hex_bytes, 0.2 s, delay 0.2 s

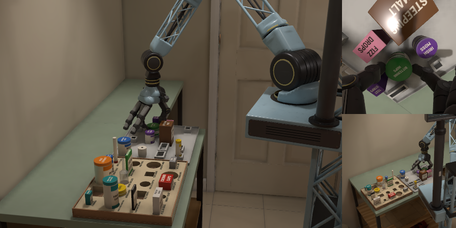R -81 658 1666, 0 100 0, -81 0 -58, 52, tips 0 -39 175, 30 117 163, 0 36 178, -30 117 164. Camera 717, 0 34 94, 100 1 0

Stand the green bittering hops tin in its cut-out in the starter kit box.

9038855DD800800800C1E8008008008007C18228008008008007C5822
